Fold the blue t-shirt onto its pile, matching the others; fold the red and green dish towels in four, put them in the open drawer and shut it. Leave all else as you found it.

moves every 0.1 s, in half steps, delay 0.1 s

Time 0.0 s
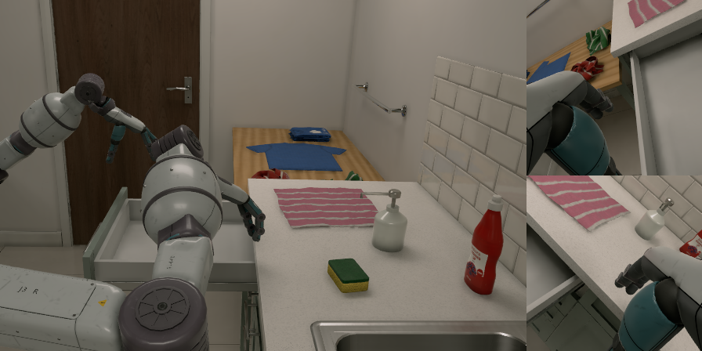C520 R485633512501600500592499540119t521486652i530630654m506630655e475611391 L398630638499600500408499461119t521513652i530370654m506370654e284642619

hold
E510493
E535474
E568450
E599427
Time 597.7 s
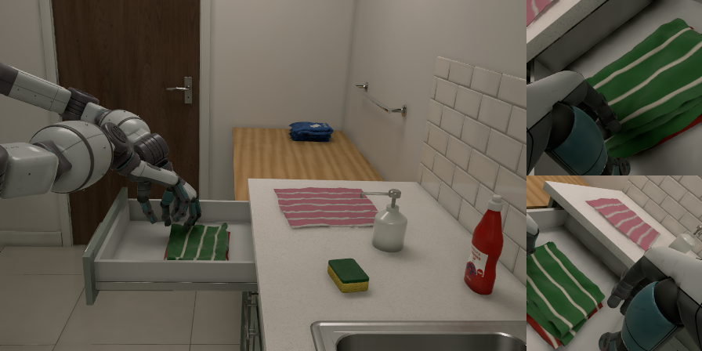C520 R441639553510599504592489537037t521529653i530587655m505587655e390572427 L438676615485599500401485497038t522471653i530413655m506413655e336601692

L488500499
L490500499
L494500500
hold
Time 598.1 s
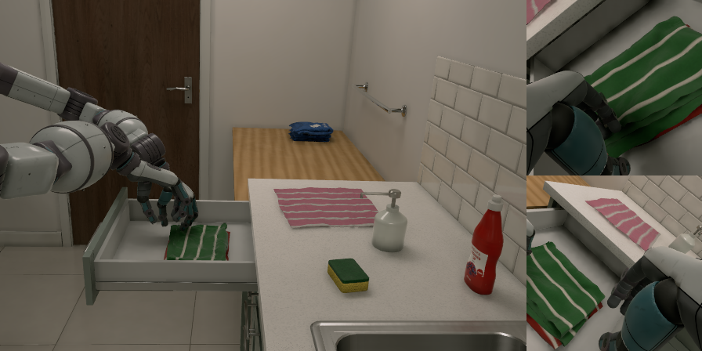C520 R441639553510599504592489537037t521529653i530587655m505587655e390572427 L436677615485599500401485497038t522471653i530413655m506413655e335602693

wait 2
L500502500
L500504500
L500506500
hold
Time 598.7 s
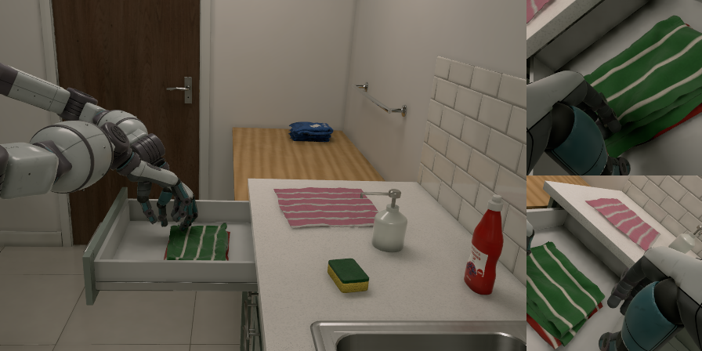C520 R441639553510599504592489537037t521529653i530587655m505587655e390572427 L436677615485599500401485497038t522471653i530413655m506413655e335602693

L498504500
L494502500
L490502501
L490500501
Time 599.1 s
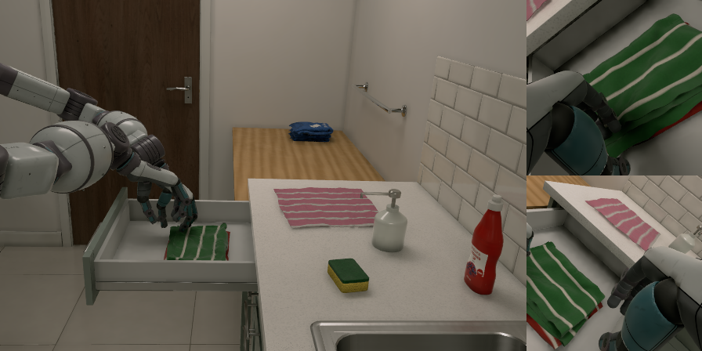C520 R441639553510599504592489537037t521529653i530587655m505587655e390572427 L435678615485599500401485497038t522471653i530413655m506412655e334602693

L490500501
L490500501
L492502498
L492502498
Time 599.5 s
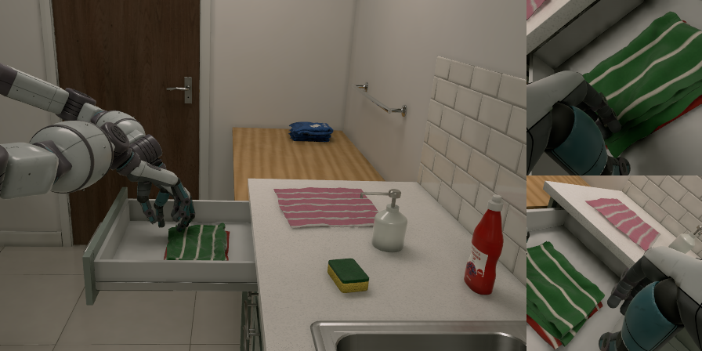C520 R441639553510599504592489537037t521529653i530587655m505587655e390572427 L433678615485599500401485497038t522471653i530413655m506412655e333602694

hold
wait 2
L500500500
L500498500
L500494500
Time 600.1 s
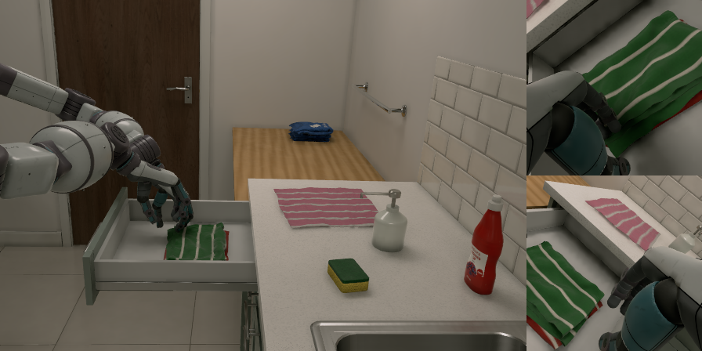C520 R441639553510599504592489537037t521529653i530587655m505587655e390572427 L432678615485599500401485497038t522471653i530413655m506412655e332602695

L500492500
L500490500
L500490500
L500490500
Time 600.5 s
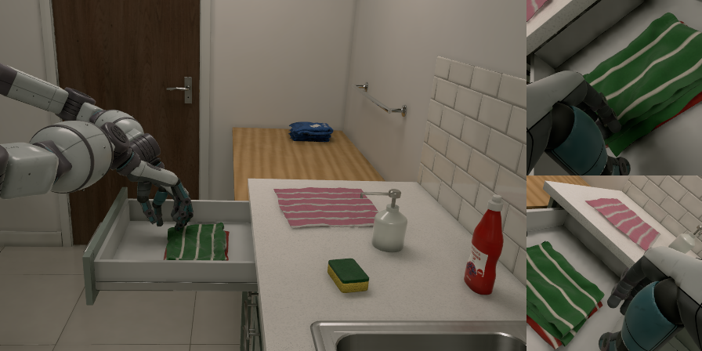C520 R441639553510599504592489537037t521529653i530587655m505587655e390572427 L432677615485599500401485497038t522471653i530413655m506412655e332602695

L498484500e504486506
L498472500
L498462502
L496462500
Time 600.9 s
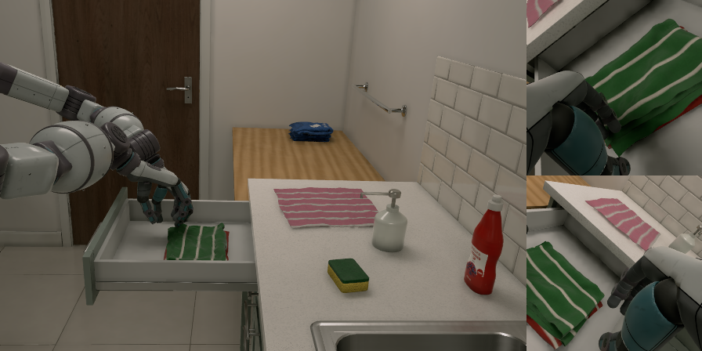C520 R441639553510599504592489537037t521529653i530587655m505587655e390572427 L432673615485599500401485497038t522471653i530413655m506412655e333600696

R500500500 L492456500500500498500
L488448503500502492500
L486440503499502486500
L484440505499502484500e473476526
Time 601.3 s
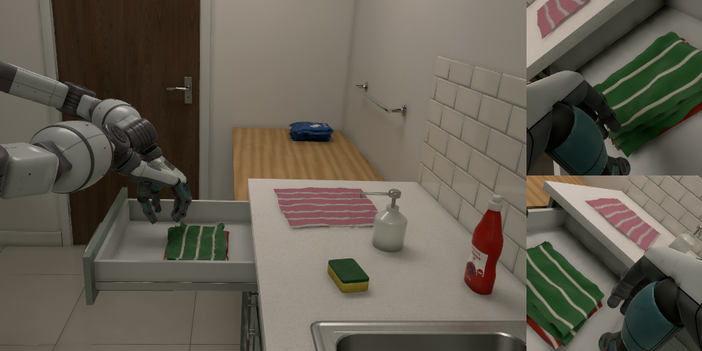C520 R441639553510599504592489537037t521529653i530587655m505587655e390572427 L430663615488599500401488497038t522471653i530413655m506412655e331596699

L484440505501502484500e475476525
L484440505501502484500e475478523
L484442503499504484500
L486438505499504484500
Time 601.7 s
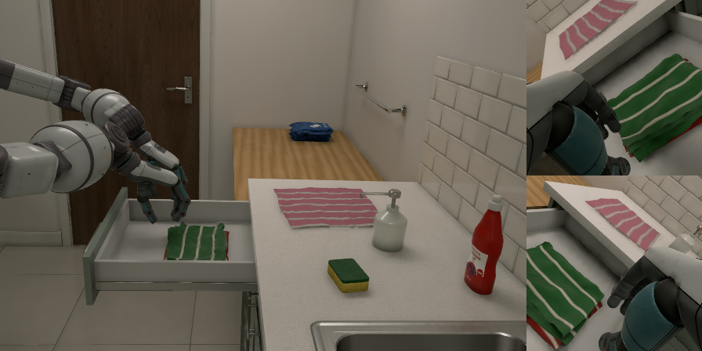C520 R441640553510599504592490537037t521529653i530587655m505587655e390572427 L427650616500600500400500499038t522471653i530413655m506412655e326592704

L486454503501502488500
L494478500
hold
L502502500
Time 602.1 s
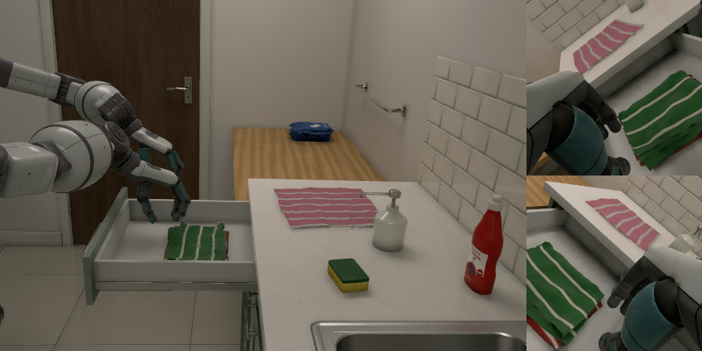C520 R440639553510599504592489537037t521529653i530587655m505587655e390572427 L425640617509600500400509500038t522471653i530413655m506412655e322589707

hold
B496500500
B484500500
B468500500
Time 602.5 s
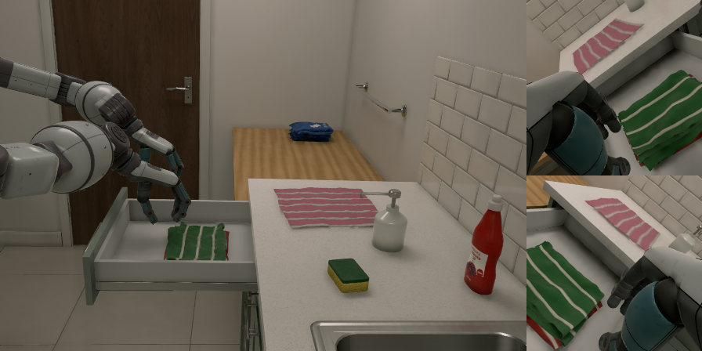C520 R441640553510599504592490537037t521529653i530587655m505587655e390572427 L426641616509600500400509500038t522471653i530413655m506412655e321589707

B454500499
L486490497500500498500 B447500499
B449500500
L500500500 B458500500
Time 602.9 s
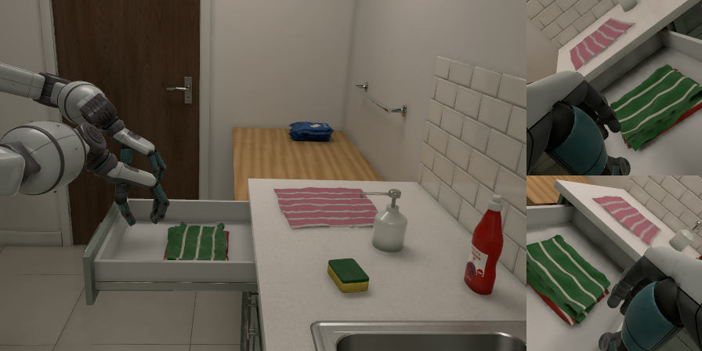C520 R424639548510599504592490537037t521529653i530587655m505587655e373572423 L409641612508600500400508500038t522471653i530413655m506412655e305589703

B474500500
hold
hold
hold
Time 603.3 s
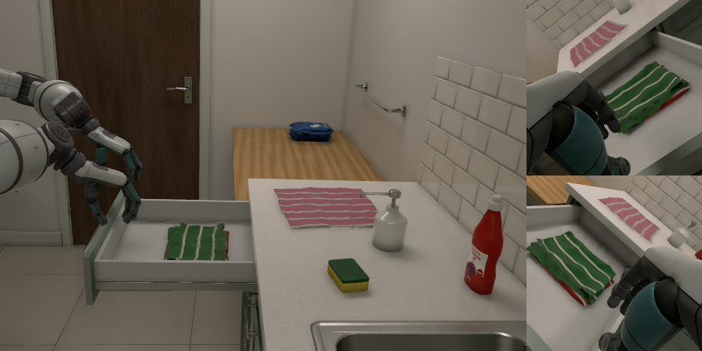C520 R410639545511599504592489537037t521529653i530587655m505587655e360572420 L395640609509600500400509500038t522471653i530413655m506412655e292589700

hold
hold
hold
hold
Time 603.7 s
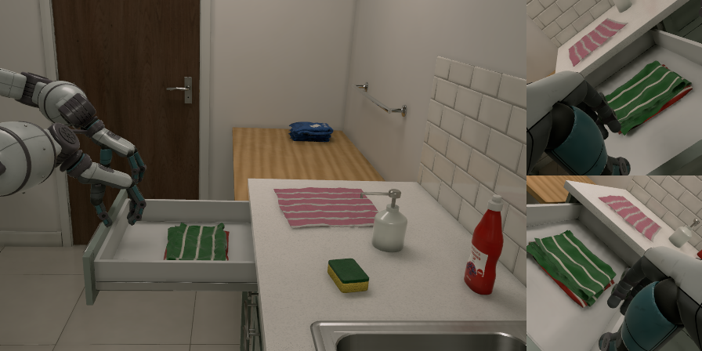C520 R412639545510599504592490537037t521529653i530587655m505587655e362572420 L398641609509600500400509500038t522471653i530413655m506412655e293589700

hold
hold
hold
R495496482500500498500 L474504493500498496500t500499500i500501500m500501500
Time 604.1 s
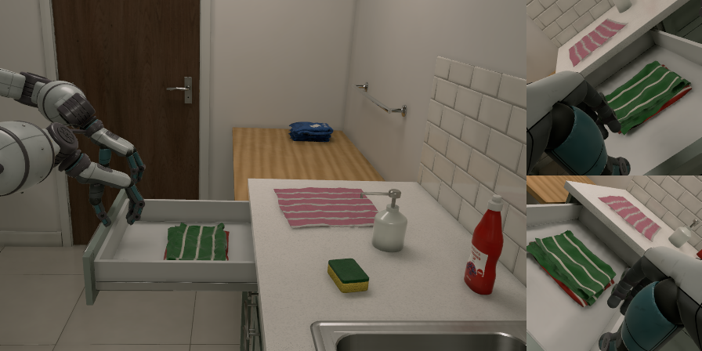C520 R412640545510599504592490537037t521529653i530587655m505587655e361572420 L397641609509600500400509500038t522471653i530413655m506412655e293589700

R494492466502502496500 L451508485499498490500t500495500i500504500m500505500
R494490458502502496500 L439512481501496488500t500494500i500505500m500506500
R494490458502500496500 L441510481501496488500i500505500m500506500
R494492458502500496500 L443514483499498490500t500496500i500505500m500506500e468514506
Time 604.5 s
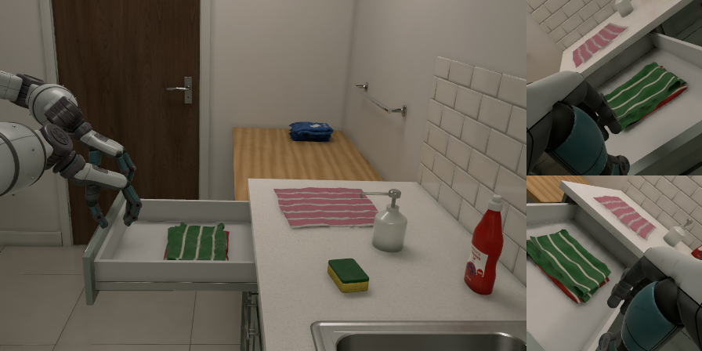C520 R411638540512599504592487536037t521529653i530587655m505587655e357571415 L389642607514599500401514499031t522468653i530416655m506416655e288592701

R496494458502502496500 L447518483499498490500t500496500i500505500m500506500e470514506
R496494460502502496500 L455528479501496490500t500496500i500505500m500506500
R494492462502502496500 L460540474501496488500t500496500i500505500m500506500
R496494460502502496500 L466548472501498488500t500496500i500505500m500506500
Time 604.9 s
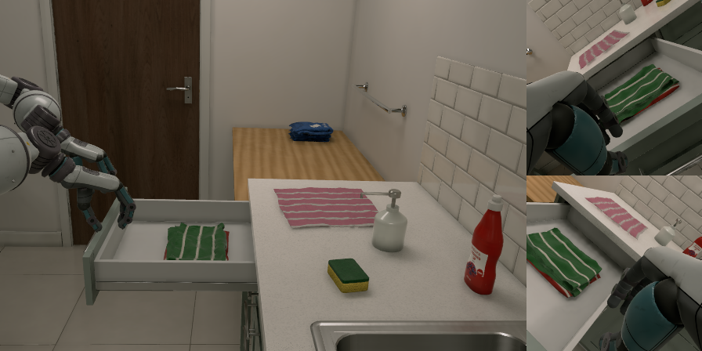C520 R410636531515599506592484535037t521529653i530587655m505587655e350569407 L378646603522597501403522496020t522463653i530422655m506424655e281597702

R496492460502502496500e466482468 L468548472501498488500t499496500i500506500m500506500
R496492460502502496500 L468550472499496488500t499495500i500506500m500506500
R496492462502502496500 L468548474499496488500t500495500i500506500m500506500
R496494466 L477548475501498490500t500495500i500506500e487538481
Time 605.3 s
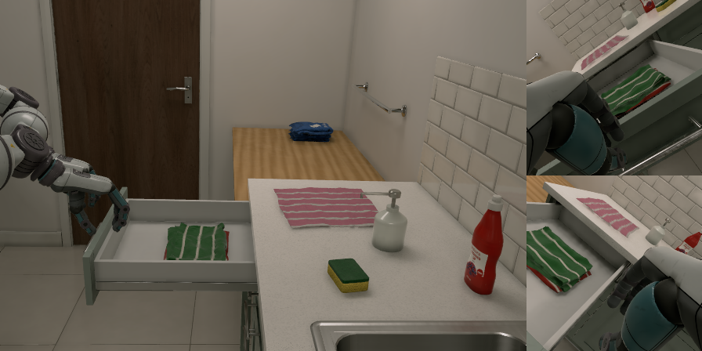C520 R409635523519598507592480533037t521529653i530587655m505587655e342566400 L372655597531595502405531494008t521458653i530429655m506431655e277607698

R496494470500500498500 L491542476502500492500t500495500i500505500
R497496474500500498500 L497542478502500492500t500495500
R497498474502502498500 L497542480500500494500t500495500
R497494474 L497540478500500494500t501492497i500506497m500503498
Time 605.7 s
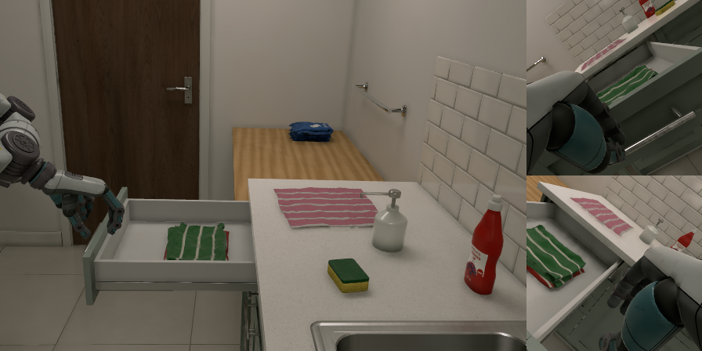C520 R409633516521598507592478533037t521529653i530587655m505587655e336564395 L369665592537593503408538494000t521452653i530435655m506435655e274615694

R496492472500502498500 L497540478502498492500t501486494i499511495m501505497e499530478
R496494472500502498500 L495542478502498492500t502484494i499512495m501506497e499530478
R497494474502500498500 L497540480500500494500i499511496e497528480
R499496478502500498500 L499542486500500494500t501494498i500506498m500501500e495524482
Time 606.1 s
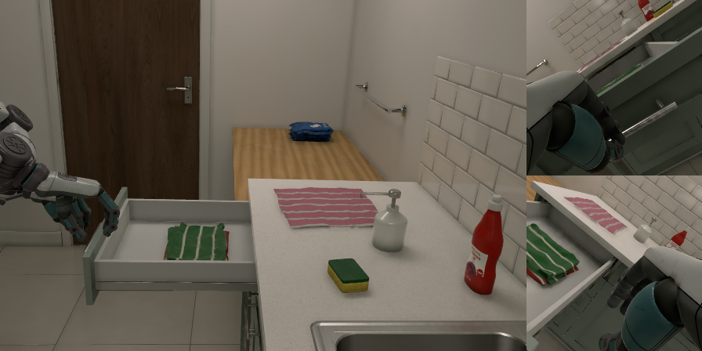C520 R408632510522597508592476531037t521529653i530587655m505587655e330562392 L368673587542591503410542493000t521448652i529436654m506438653e274621689

R499494482 L504542494500500494500t501500500i501501500m499498501
R499494482500500498500 L506542498500500496500
R499496484500500498500 L506538498500500496500t500500499
R499498490 L502524498t500499499
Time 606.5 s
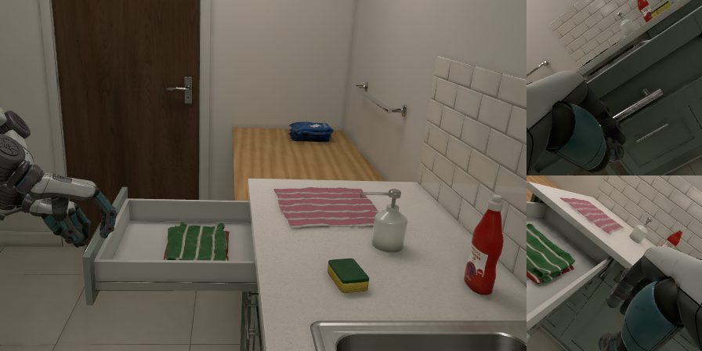C520 R408631506524597508592475531037t521529653i530587655m505587655e326560389 L369682585545589503411546493000t521450653i530435655m506437654e272626686

hold
hold
hold
L508500502
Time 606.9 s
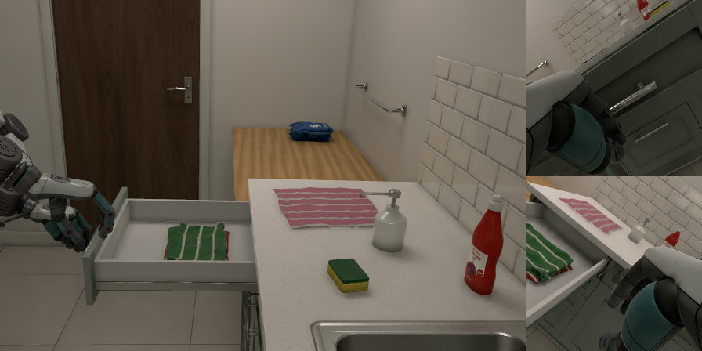C520 R408630505524597508591474531037t521529653i530587655m505587655e324560388 L369685585547588503412547493000t521451652i531435655m505437654e272627685

L516498501
L518498501t501498500i499502499
L518500501e516498499
L520500501t501497500m500498501e516496499
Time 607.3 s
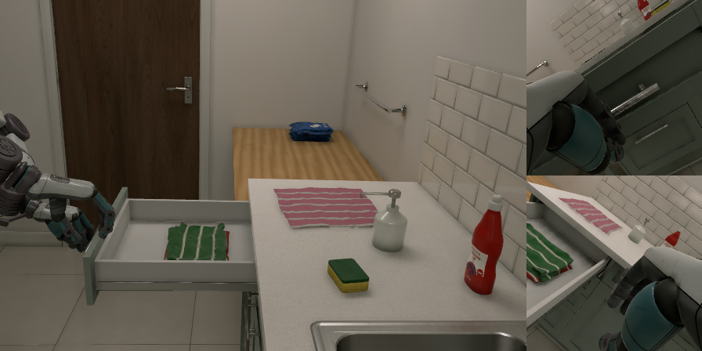C520 R408630505524597508591474531037t521529653i530587655m505587655e324560388 L371685585547588503412547493000t521451653i530436655m506439653e273627684

R502500500 L522502503i500502499e514498497
L522500503e512498497
L520500503e512498497
L526500503e516498495
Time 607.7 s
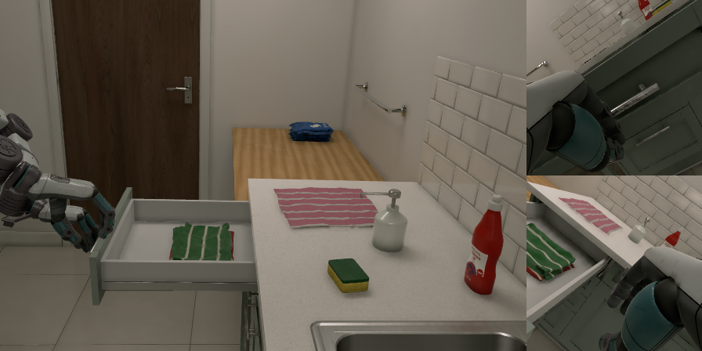C520 R408631505524597508592474531037t521529653i530587655m505587655e324560388 L375685585547588503412547493000t521450653i530435655m506439653e275627684

L532500502e518498495
L536502502t501497499e520498495
L536500502e522496493
L542500504e524496493
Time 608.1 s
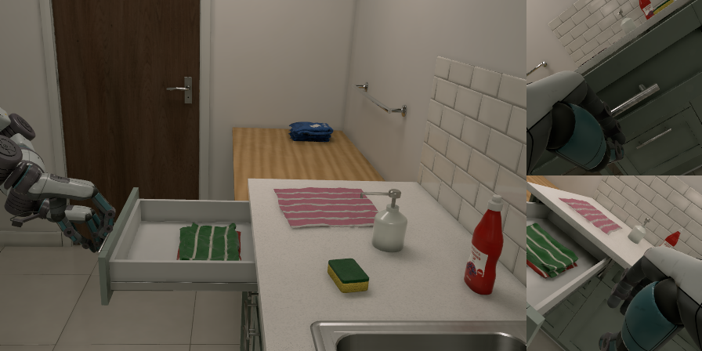C520 R408630505524597508591474531037t521529653i530587655m505587655e324560388 L382685586547588503412547493000t521450653i530435655m506439653e279627683

L548500503e528496490
L554500505e529496490
L554500503e529496490
L554500505e529496488
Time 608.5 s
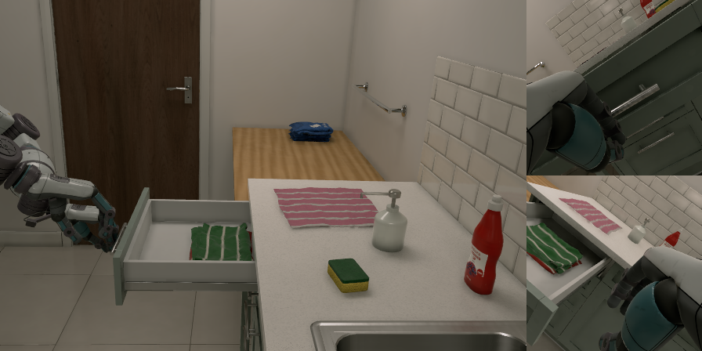C520 R408630505524597508591474531037t521529653i530587655m505587655e324560388 L391685587547588503412547493000t521450653i530435655m506439653e284626681

L552500505e529494488
L552500505e529494488
L552500503t501498499e529496488
L552500503500500498500e529496488
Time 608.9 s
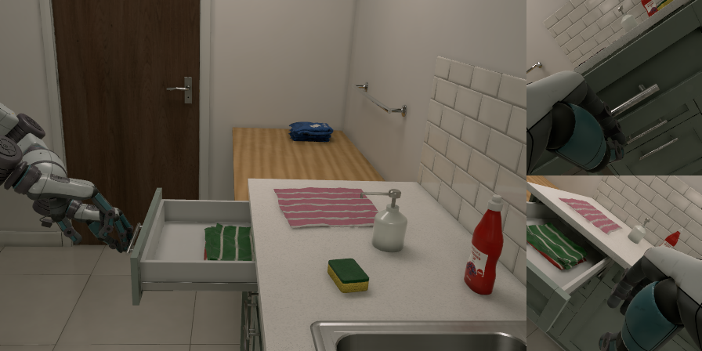C520 R408630505524597508591474531037t521529653i530587655m505587655e324560388 L402685587547588503412547493000t521450653i530435655m506439653e290626679

L552500505
L554500505
L554500505
L552500505
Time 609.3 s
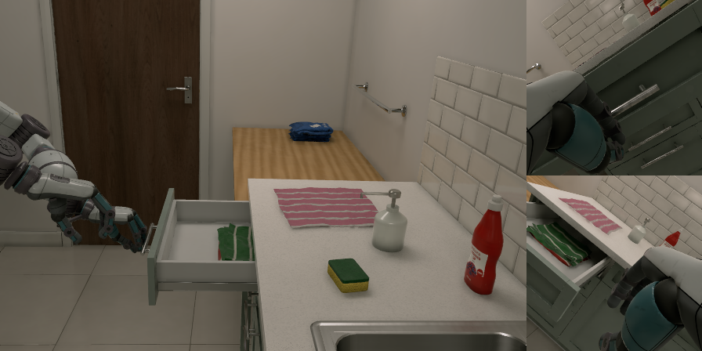C520 R408630505524597508591474531037t521529653i530587655m505587655e324560388 L413685588548588504412548493000t521450652i530436654m506439653e295625676

L552500503e531490486
L552500505t501497500e533488486
L552500505e531490486
L552500503
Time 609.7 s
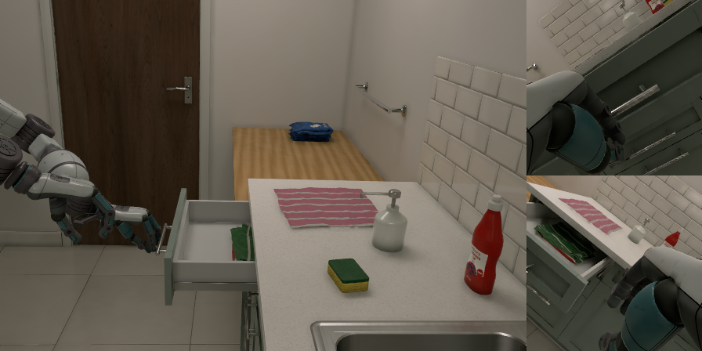C520 R408630505524597508591474531037t521529653i530587655m505587655e324560388 L423685589548588503412548493000t521450653i530436654m506439653e301624673

L552500503
L552498505
L552498505e531490482
L552498505e531488482
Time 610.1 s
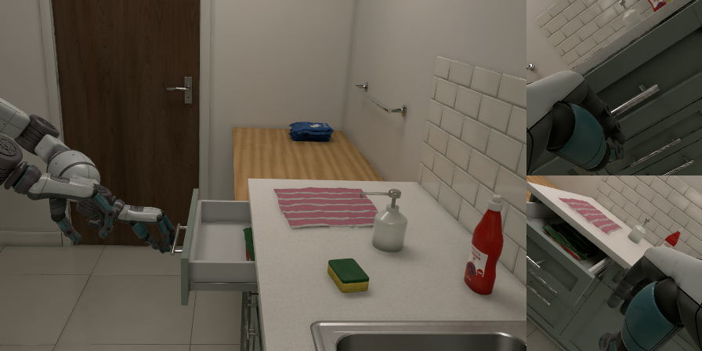C520 R408630505524597508591474531037t521529653i530587655m505587655e324560388 L434685590548588503412548493000t521450653i530435654m506439653e307623669

L552500503e531490480
L552500503e529494480
L552500503t500498499e529494478
L550500503e529492478
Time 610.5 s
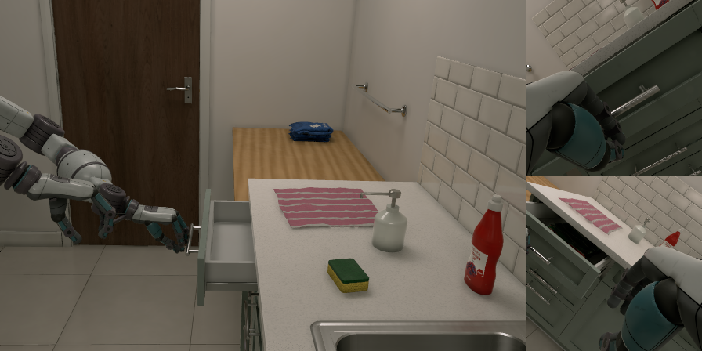C520 R408631505524597508592474531037t521529653i530587655m505587655e324560388 L444685591548588503412548493000t521450653i530435654m506439653e313622665

L552500505e529490476
L552500505e529492476
L552500503e531490474
L550500503500500498500e531490474
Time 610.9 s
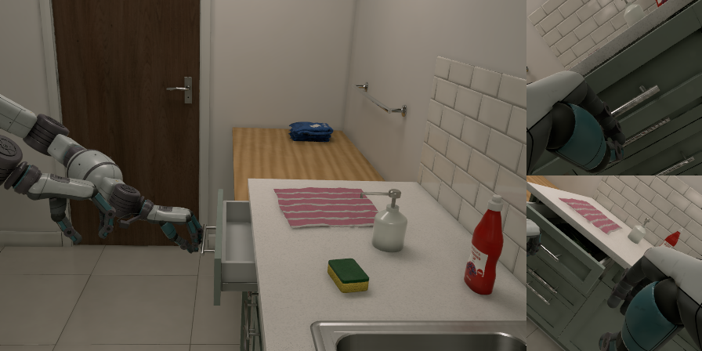C520 R408630505524597508592474531037t521529653i530587655m505587655e324560388 L455685591548588504412548493000t521450653i530435654m506439653e319620660

L552500503
L552500503
L550500503
L540500504t501497499
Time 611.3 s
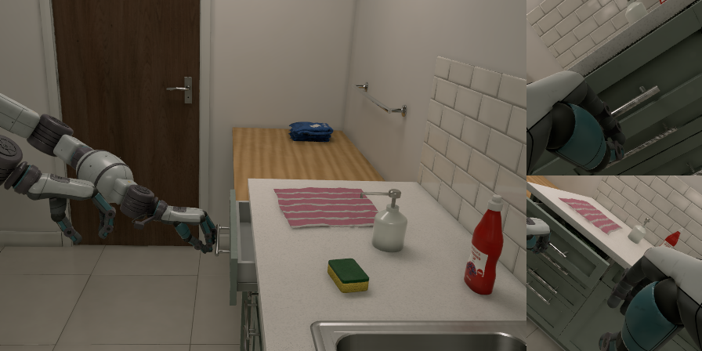C520 R408630505524597508591474531037t521529653i530587655m505587655e324560388 L466685592548587503413549493000t521450653i530435654m506440653e325619654

L532500504
L528500502
L528500502
L528500502e521488483
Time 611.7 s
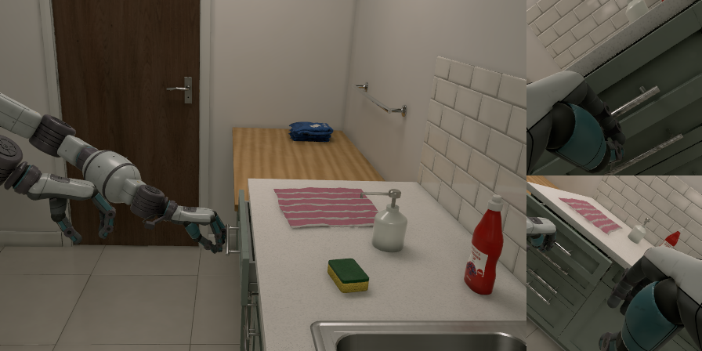C520 R408630505524597508592474531037t521529653i530587655m505587655e324560388 L473685593548587503413549493000t521450653i530435654m506439653e330617649

L528500502
L524500503
L518500501
L516500501
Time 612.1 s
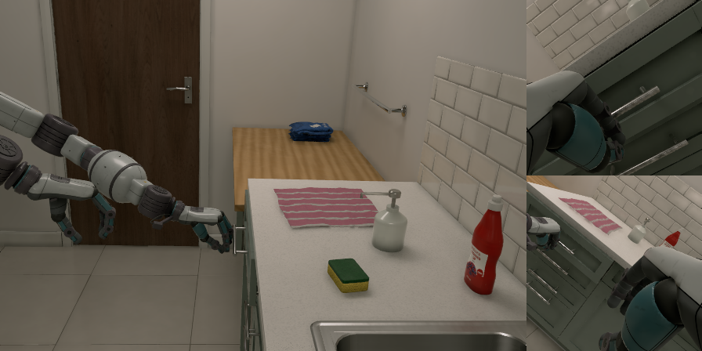C520 R408630505524597508592474531037t521529653i530587655m505587655e324560388 L478685593549587504413549493000t521450653i530435654m506439653e333616645

L516500501
L516500501
L516502501
hold
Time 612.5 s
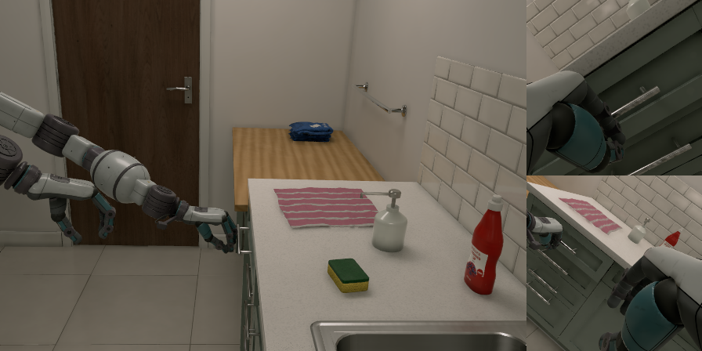C520 R408630505524597508591474531037t521529653i530587655m505587655e324560388 L481685593549587504413549493000t521450653i530435654m506440653e335615642

hold
hold
L508500502
L516500501
L520502501t500498499
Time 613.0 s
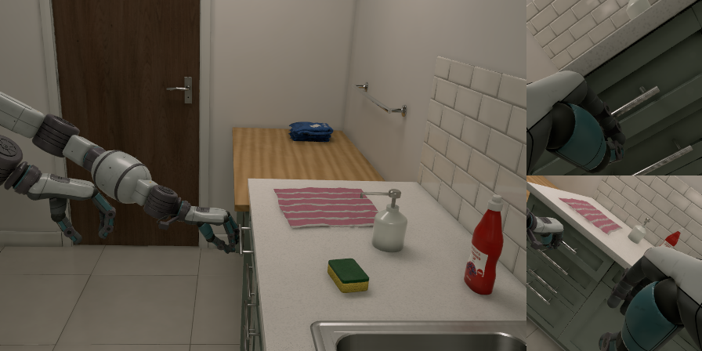C520 R408630505524597508591474531037t521529653i530587655m505587655e324560388 L482685593549587503413549493000t521450653i530435654m506440653e336615641

L520502501
L520500501
L520500501
L516500501
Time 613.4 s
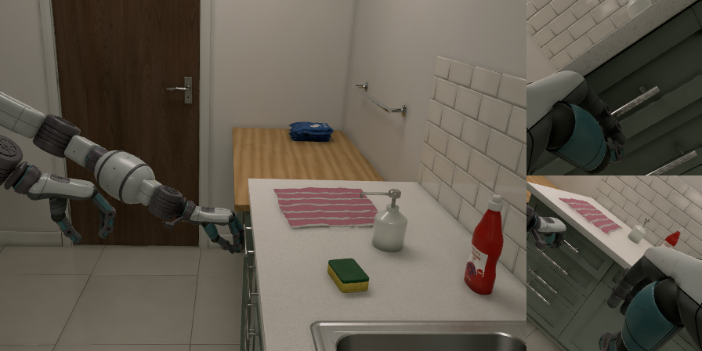C520 R408630505524597508592474531037t521529653i530587655m505587655e324560388 L486685594549587504413549493000t521450652i530436654m506438654e338614637

L510502501t501498500
L508500502
L510500501
L510500499
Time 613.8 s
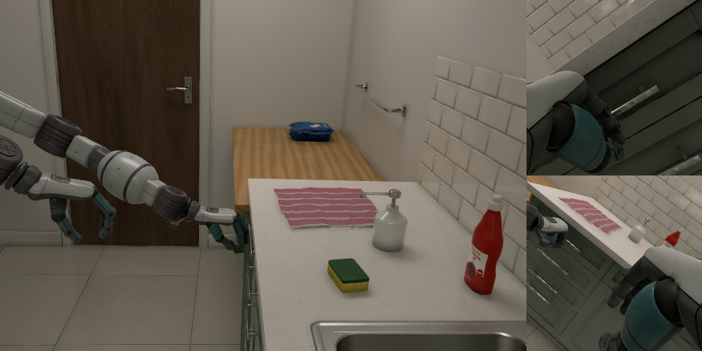C520 R408631505524597508592474531037t521529653i530587655m505587655e324560388 L489685594548587503413548493000t521450653i530436654m506437654e340613634

L510500501t501497499
L512502501e511488487
L514502501
Lm500495502
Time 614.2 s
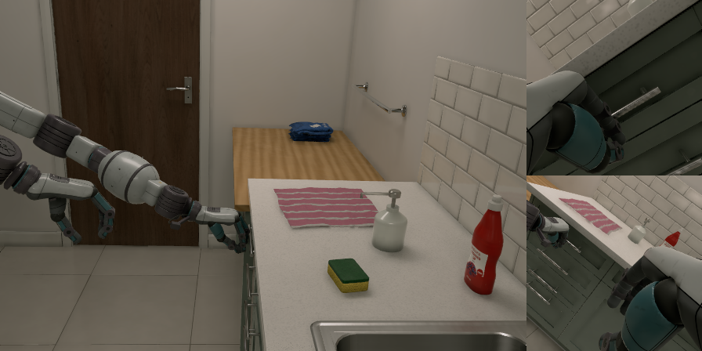C520 R407630505524597508591474531037t521529653i530587655m505587655e324560388 L490685594549587504413549493000t521451653i530436654m506442652e341612632

L510504501500502502500
hold
L510504499
Rt500499500i500501500m500501500 L508504500t500497499
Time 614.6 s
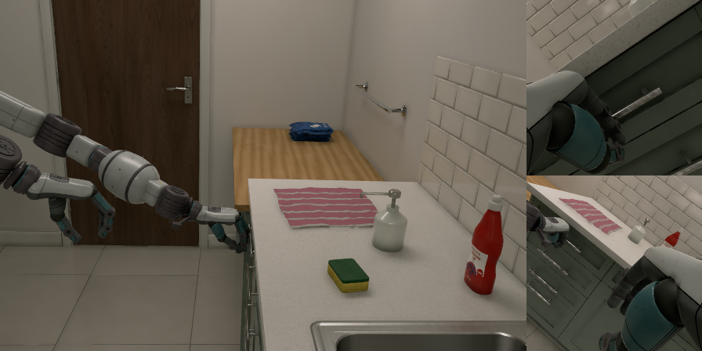C520 R407630505524597508591474531037t521529653i530587655m505587655e324560388 L491685594549587504413550493000t521452653i530436654m506444651e341612631

L498504498
L486504497
Rt500499500 L478502497m499494502
Rt500498500i500501500m500501500 L470502498
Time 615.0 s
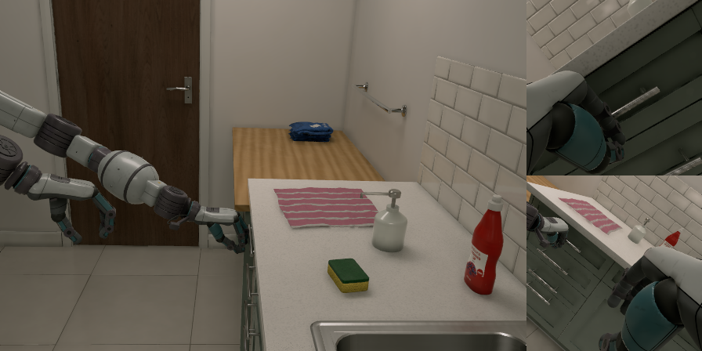C520 R408630505524597508592474531039t521529653i530588655m505588655e324560388 L489685594549587504413549493000t521451653i530436654m506438654e340613633

Rt500495500i500505500m500505500 L462498498t501501500i500498500m500496501
Rt500495500 L456494497t501507501i500491501m500490501
L454492499t501512500i500485501m500486500e475504548
L454492497i500489500m500489500e477502545
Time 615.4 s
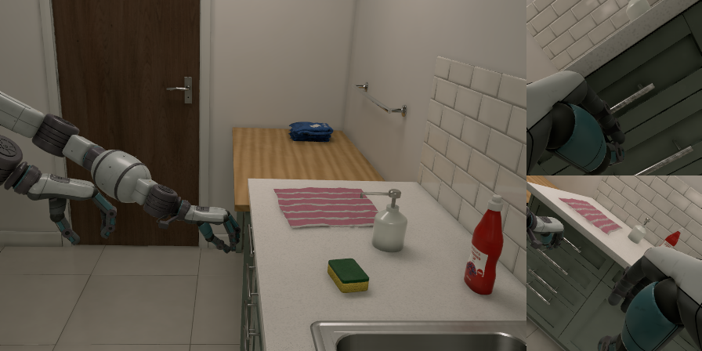C520 R408630505524597508591474531048t521524653i530592655m505593655e324560388 L481684593549587504413549493004t522454653i530431655m506430655e336615641

L454494495t500506500e474504542
Rt501499500i500501500 L452492497t500500501i500500499m500500501e474504540
Rt501495500i500504500m500504500 L448482505500500504500t500502500i500498500m500498500
Rt500492500i500508500m500508500 L445472511500500506500t500505500i500494500m500494500
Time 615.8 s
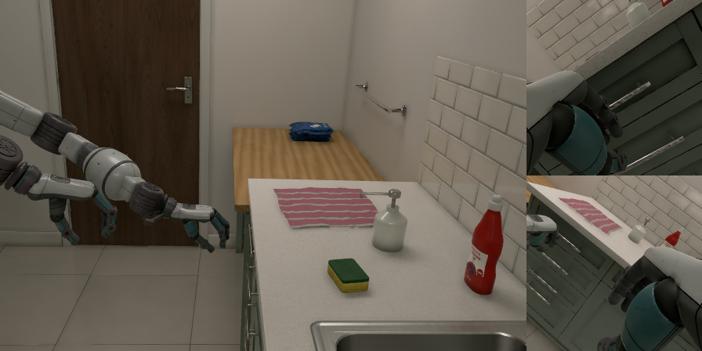C520 R408630505524597509591474531050t521523653i530593655m505593655e324560388 L470682593548587504413549493019t522462653i530423654m506423655e330616650

Rt500490500i500509500m500509500 L443468513500500508500t500509500i500491501m500491500
Rt500493500 L443468513498502508500t500511500i500489500m500489500
L443466513498502508500t500511500i500489500m500489500e475474556
L443468513500500508500t500511500i500489500m500489500e475472554
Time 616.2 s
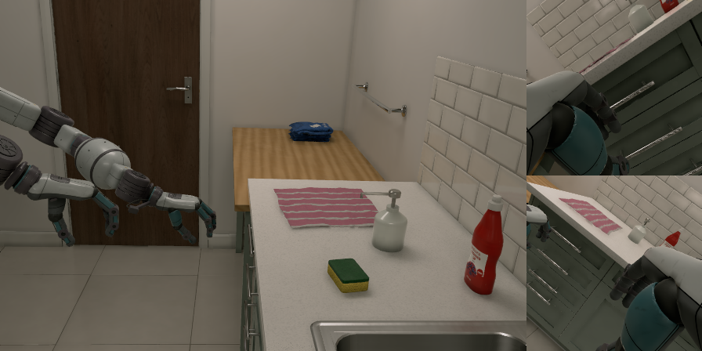C520 R408630505524597509591474531069t521513653i530602655m505602655e324560388 L458676595544590503411544493039t522472653i530412655m506412655e323613662

L443468513500500508500t500509500i500491500m500492500e475474550
L443470513498500508500e473476548
L443466515498500508500
Rm500501500 L445466515500502508500t500499500i500501500m500501500
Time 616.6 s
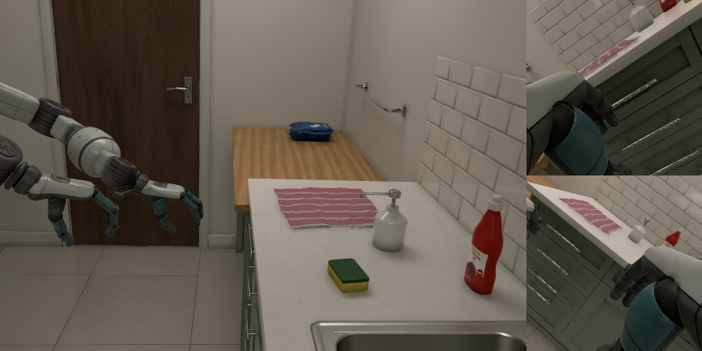C520 R408630505524597509591474531070t521513653i530603655m505603655e324560388 L445669598540592503409540493059t521482653i530402655m505402655e318608673

Rt500496500i500504500m500504500 L449464513500502508500t500503500i500498500m500497500
Rt500493500i500508500m500508500 L453462511498500508500t500506500i500494500m500494500
Rt500491500i500510500m501510500 L454462509498500508500t500510500i500491500m500490500e484470533
L456462508500500508500t500511500i500489500m500489500e484468531
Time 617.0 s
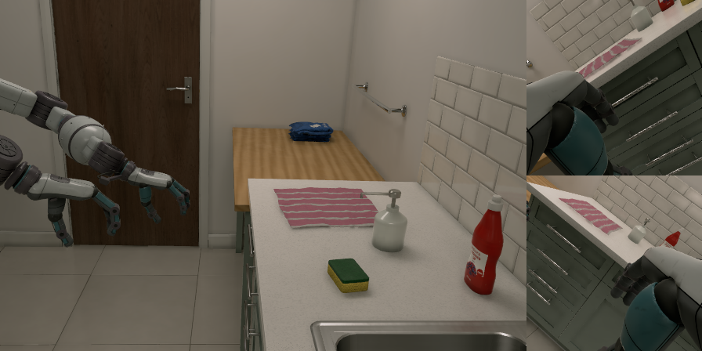C520 R408630505524597509591474531080t521508653i530608655m505608655e324560388 L434661601535594502407535493067t521485653i530398655m505398655e312604681

Rm500503500 L457462510500500508500t500510500i500490500m500490500e484470529
L457460510500500506500e482470529
L454464509500500508500
L457462510498500508500
